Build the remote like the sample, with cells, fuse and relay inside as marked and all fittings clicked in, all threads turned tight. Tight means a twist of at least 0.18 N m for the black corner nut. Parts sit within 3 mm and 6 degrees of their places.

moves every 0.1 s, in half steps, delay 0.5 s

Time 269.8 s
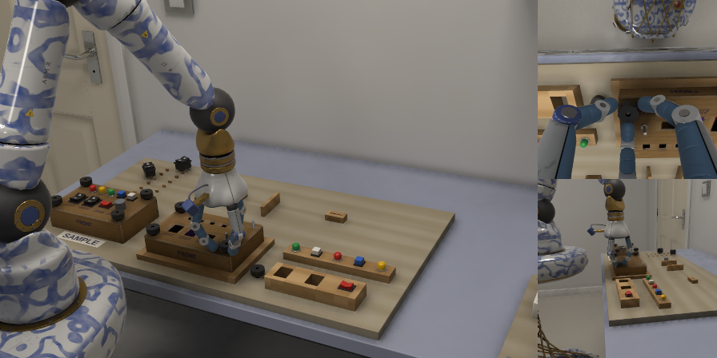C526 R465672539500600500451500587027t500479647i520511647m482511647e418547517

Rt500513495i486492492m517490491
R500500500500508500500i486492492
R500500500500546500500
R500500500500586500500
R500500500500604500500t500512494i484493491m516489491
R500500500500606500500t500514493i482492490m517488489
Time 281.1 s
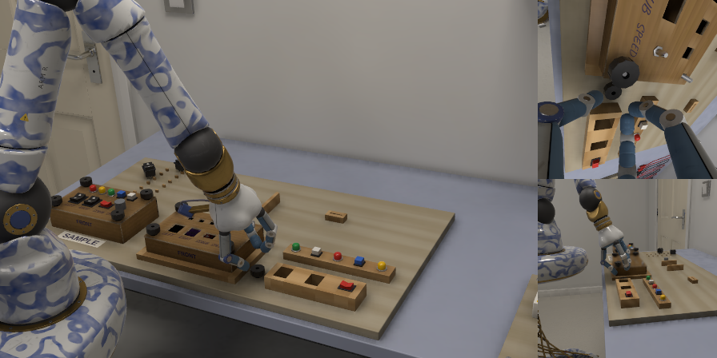C526 R479674537530591530564458564025t500459647i509505647m491505647e421547509

R502530504
R506520506
R510510510
R515504515
R516500517
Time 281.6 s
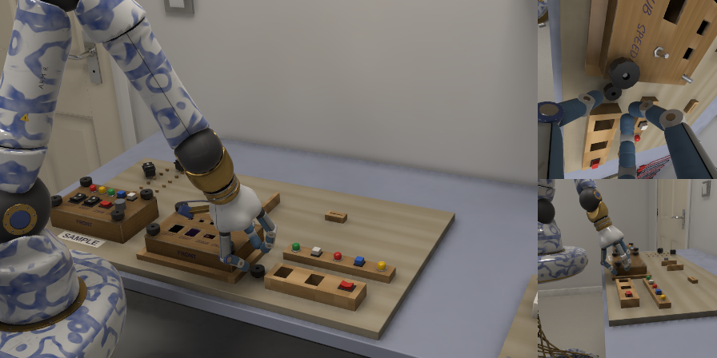C526 R479675537530591530564458565025t500459647i509505647m491505647e422547510

R515498515
R509500509
R505500504
hold
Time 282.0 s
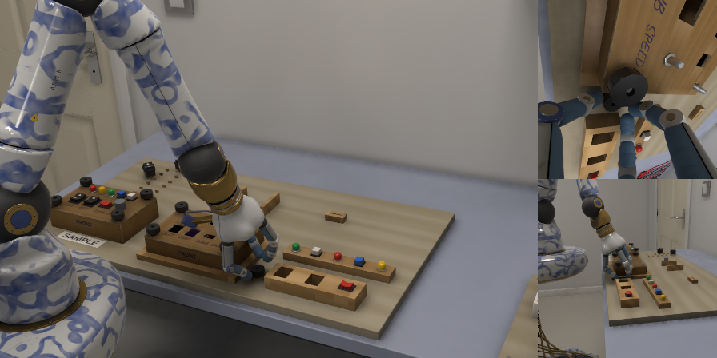C526 R480680539529591530563458565025t500459647i509505647m491505647e427550513

hold
R508498502
R515500508
R517500511
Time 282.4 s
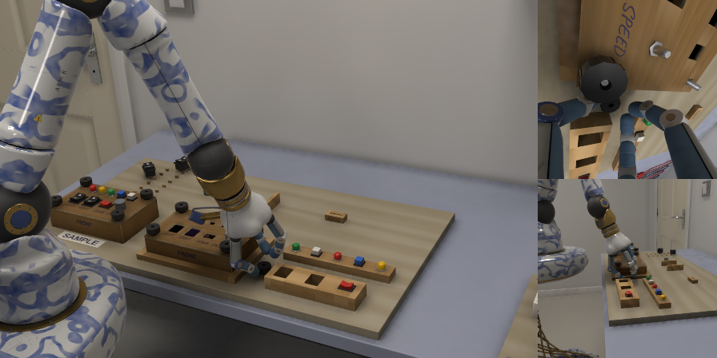C526 R483680542530591530563458565025t500459647i509505647m491505647e429551515

R516496512
R507486505
R500476500
R496480497
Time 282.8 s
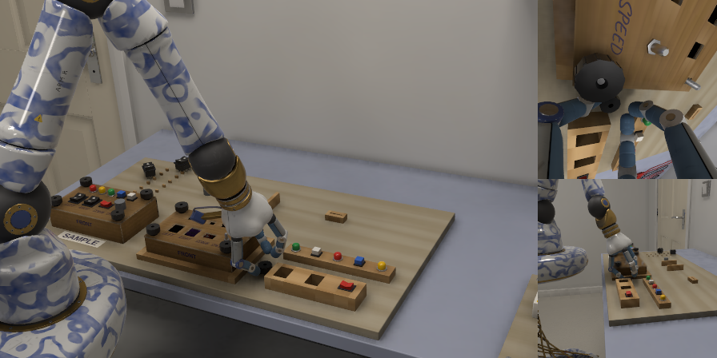C526 R483680542530591530563458565025t500459647i509505647m491505647e429551515

hold
hold
hold
R500488500492486498500t500514500i512507500m488507500
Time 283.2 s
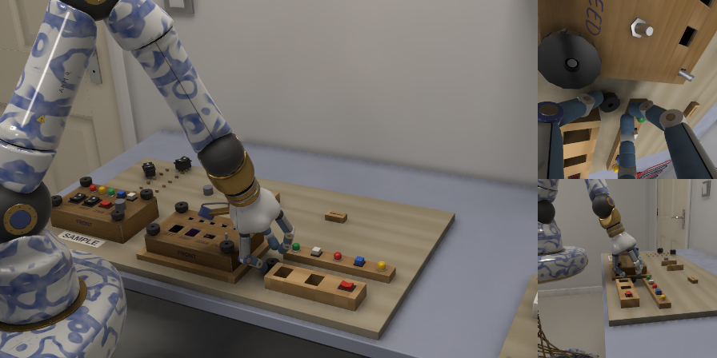C526 R487679545529591530563458565025t500459647i509505647m491505647e430551515

R500478500485468497500i515508500m485509500
R499484498477444494500
R498494496468426492500t500504500i507504500m493504500
R497500495466416491500
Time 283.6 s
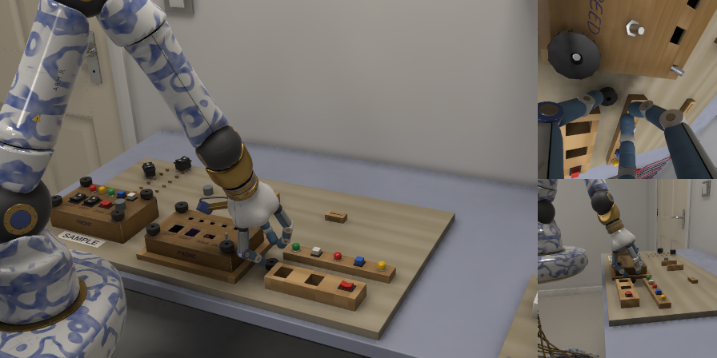C526 R486677544530591530563458565025t500459647i509505647m491505647e427550513

R497500495467412493500
R499500494469412496500
R498500496470412500500
R498500496474412502500
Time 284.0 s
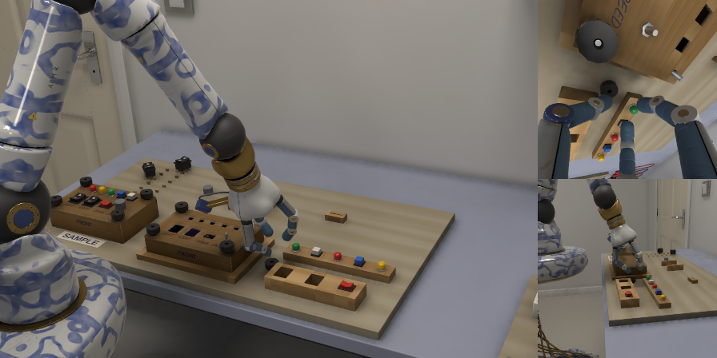C526 R486674544525593527544464582035t500472647i521512647m479512647e424549515

R498500496477412503500e512510514
R497500495479412507500
R498502496481414508500
R501510497488434507500
